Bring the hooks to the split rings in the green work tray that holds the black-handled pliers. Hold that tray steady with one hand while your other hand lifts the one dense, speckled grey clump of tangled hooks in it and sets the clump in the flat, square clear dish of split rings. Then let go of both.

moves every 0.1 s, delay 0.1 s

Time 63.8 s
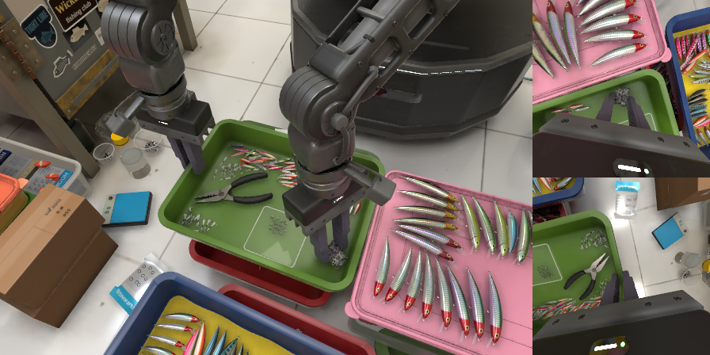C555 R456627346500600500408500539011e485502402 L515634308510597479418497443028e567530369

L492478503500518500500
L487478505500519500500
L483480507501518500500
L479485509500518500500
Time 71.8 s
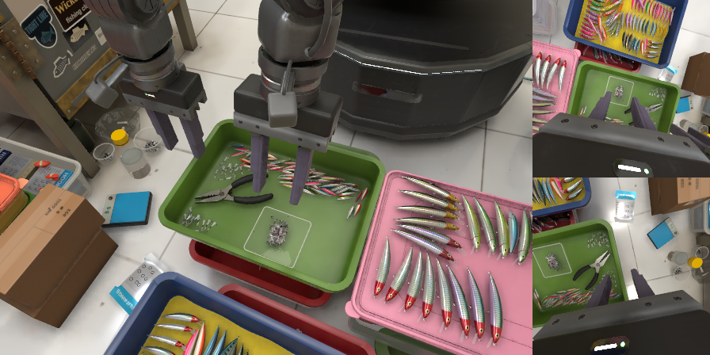C555 R455612347500600499408500538044e486491407 L495602316487597481407495538042e573505368

R498487503
R499495500
R500499500
hold
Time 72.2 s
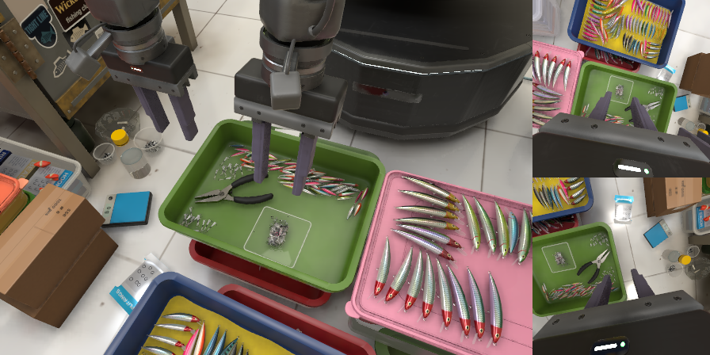C555 R454604348500600499408500538044e487487409 L496598317487597481407495537042e574503368

hold
hold
hold
hold
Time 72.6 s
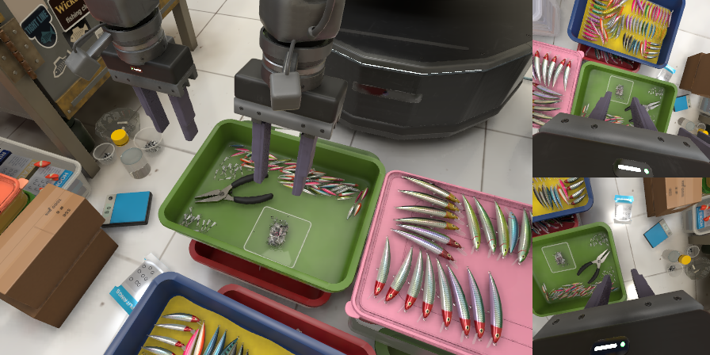C555 R454605348500600500408500538044e487487409 L496598317487597481407495537042e574503368

hold
hold
hold
hold
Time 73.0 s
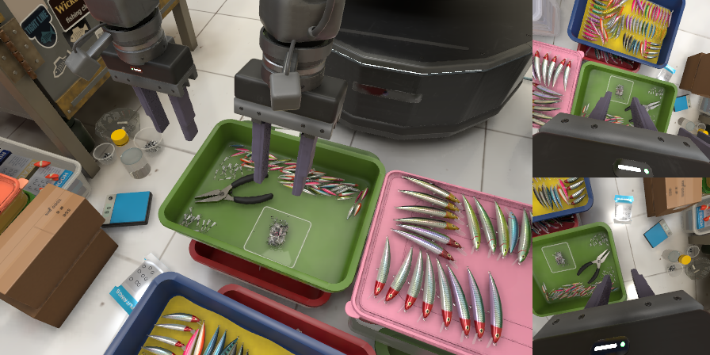C555 R454605348500600500408500538044e487487409 L496598317487597481407495537042e574503368

done
